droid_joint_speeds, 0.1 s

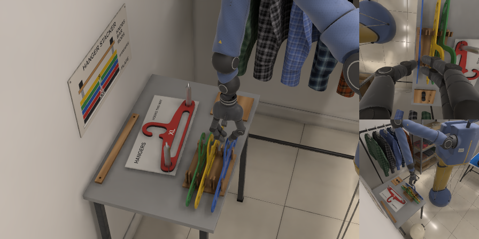R joints 10 118 -75 131 -23 -10 160, 191 -673 1009, -1 0 -100, 53 -85 -1, 8, tips 0 -16 177, 15 15 178, -15 14 178. Torso joints 927. Base. Camera 1211 302 2504, -45 -55 -71, -75 66 -3

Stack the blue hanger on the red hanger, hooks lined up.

[-0.01, -0.05, -0.03, -0.03, 0.03, -0.03, -0.02, 0.94, 0.000, 0.000, 0.000, 0.000, 0.000, 0.000, 0.000, 0.000, 0.000, 0.000, 0.000, 0.000, 0.00]
